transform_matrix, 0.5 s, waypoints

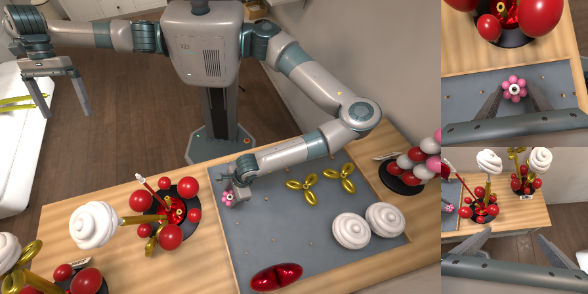R 474 -377 396, 49 9 -87, 17 -98 0, 128. L 570 165 42, 11 -23 -97, -91 -41 0, 65. Base. Camera 832 218 882, -51 -13 -85, -16 99 -6
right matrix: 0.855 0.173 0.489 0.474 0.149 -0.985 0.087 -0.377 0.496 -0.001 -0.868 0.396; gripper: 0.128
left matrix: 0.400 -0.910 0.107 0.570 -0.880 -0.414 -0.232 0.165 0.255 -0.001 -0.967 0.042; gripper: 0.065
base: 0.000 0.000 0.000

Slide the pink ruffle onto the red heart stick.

right matrix: 0.855 0.173 0.490 0.474 0.150 -0.985 0.086 -0.377 0.497 -0.001 -0.868 0.396
left matrix: 0.410 -0.909 0.072 0.582 -0.895 -0.416 -0.160 0.133 0.176 0.001 -0.984 0.240; gripper: 0.059
